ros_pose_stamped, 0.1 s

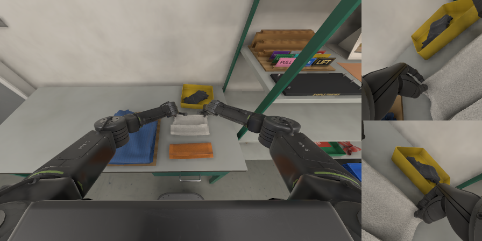R 639 -163 171, -1 0 -100, 100 1 -1, 0, tips 12 28 105, 17 39 104, 4 40 106, -11 38 102, -23 40 92. L 629 38 170, -1 0 -100, -100 -1 1, 0, tips 16 -40 102, 17 -55 104, 2 -40 106, -11 -43 103, -24 -45 92. Base. Head 0 54. Camera 128 -1 824, 58 0 -82, 0 -100 0
right_pose: {position: {x: 0.6395, y: -0.1634, z: 0.1707}, orientation: {x: -0.704, y: -0.711, z: 0.003, w: 0.004}}
right_gripper: {position: 0.0000}
right_thumb: {thumb_x: 0.0123, thumb_y: 0.0278, thumb_z: 0.1047}
right_index: {index_x: 0.0171, index_y: 0.0393, index_z: 0.1044}
right_middle: {middle_x: 0.0037, middle_y: 0.0400, middle_z: 0.1061}
right_ring: {ring_x: -0.0110, ring_y: 0.0383, ring_z: 0.1017}
right_little: {little_x: -0.0233, little_y: 0.0399, little_z: 0.0922}
left_pose: {position: {x: 0.6290, y: 0.0381, z: 0.1701}, orientation: {x: 0.710, y: -0.704, z: -0.005, w: 0.004}}
left_gripper: {position: 0.0000}
left_thumb: {thumb_x: 0.0162, thumb_y: -0.0404, thumb_z: 0.1024}
left_index: {index_x: 0.0171, index_y: -0.0549, index_z: 0.1041}
left_middle: {middle_x: 0.0023, middle_y: -0.0397, middle_z: 0.1060}
left_ring: {ring_x: -0.0109, ring_y: -0.0429, ring_z: 0.1026}
left_little: {little_x: -0.0236, little_y: -0.0447, little_z: 0.0918}
base: {forward: 0.0000, left: 0.0000, turn_left: 0.000}
head: {pan: -0.002, tilt: 0.951}

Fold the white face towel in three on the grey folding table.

right_pose: {position: {x: 0.6333, y: -0.1628, z: 0.1827}, orientation: {x: -0.704, y: -0.711, z: -0.012, w: -0.011}}
right_thumb: {thumb_x: 0.0169, thumb_y: 0.0629, thumb_z: 0.0867}
right_index: {index_x: 0.0160, index_y: 0.0236, index_z: 0.0964}
right_middle: {middle_x: 0.0044, middle_y: 0.0283, middle_z: 0.0991}
right_ring: {ring_x: -0.0110, ring_y: 0.0381, ring_z: 0.1016}
right_little: {little_x: -0.0233, little_y: 0.0406, little_z: 0.0921}
left_pose: {position: {x: 0.6217, y: 0.0386, z: 0.1813}, orientation: {x: 0.710, y: -0.704, z: 0.010, w: -0.012}}
left_thumb: {thumb_x: 0.0177, thumb_y: -0.0654, thumb_z: 0.0867}
left_index: {index_x: 0.0167, index_y: -0.0409, index_z: 0.0997}
left_middle: {middle_x: 0.0043, middle_y: -0.0291, middle_z: 0.0993}
left_ring: {ring_x: -0.0109, ring_y: -0.0420, ring_z: 0.1025}
left_little: {little_x: -0.0236, little_y: -0.0437, little_z: 0.0918}
base: {forward: 0.0000, left: 0.0002, turn_left: 0.000}
